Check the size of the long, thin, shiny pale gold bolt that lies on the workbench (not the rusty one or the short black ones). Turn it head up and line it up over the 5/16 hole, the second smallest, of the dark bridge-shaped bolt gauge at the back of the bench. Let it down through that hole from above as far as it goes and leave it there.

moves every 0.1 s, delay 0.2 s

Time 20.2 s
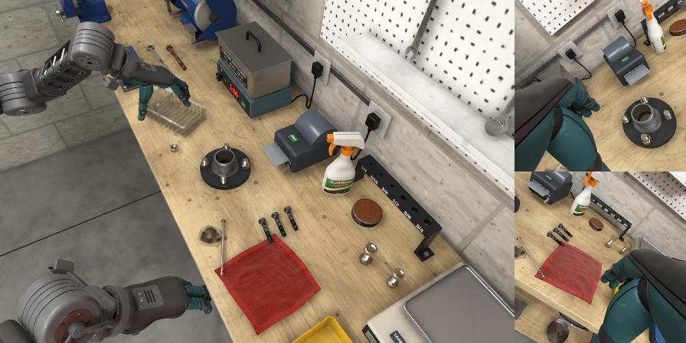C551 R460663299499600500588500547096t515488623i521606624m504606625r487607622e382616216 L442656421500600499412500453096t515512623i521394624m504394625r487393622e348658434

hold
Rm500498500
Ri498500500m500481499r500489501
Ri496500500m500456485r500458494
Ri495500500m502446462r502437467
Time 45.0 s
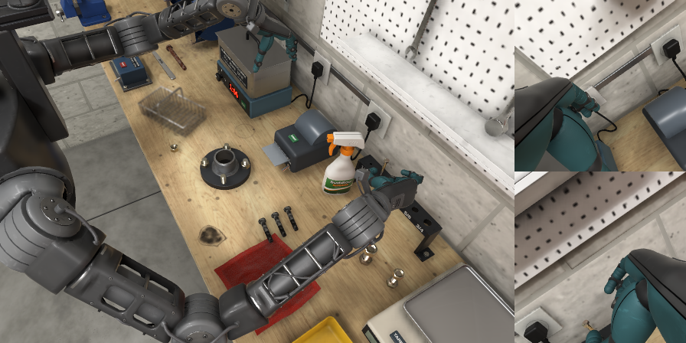C551 R574664378506540592600500494033t516513610i515580611m506543574r490540566e472682296 L512648458500600499412500453096t515512623i521394624m504394625r487393622e416644479

done
